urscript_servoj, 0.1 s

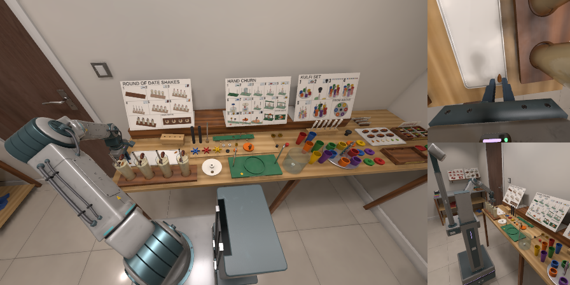R joints 38 54 -30 87 33 48 104, 375 -489 40, 0 0 -100, 8 100 0, 14. Torso joints 524. Base. Head -95 47. Camera -83 70 736, -6 -69 -73, -100 8 0
servoj([0.6564, 0.9379, -0.5306, 1.5192, 0.5740, 0.8435, 1.8203])
rq_move(222)
set_torso([0.524])
set_base([0.000, 0.000, 0.0000])
set_head([-1.6535, 0.8120])

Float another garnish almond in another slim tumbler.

servoj([0.6576, 0.9423, -0.5280, 1.5186, 0.5758, 0.8402, 1.8187])
set_base([0.000, 0.000, 0.0001])
set_head([-1.6510, 0.8116])
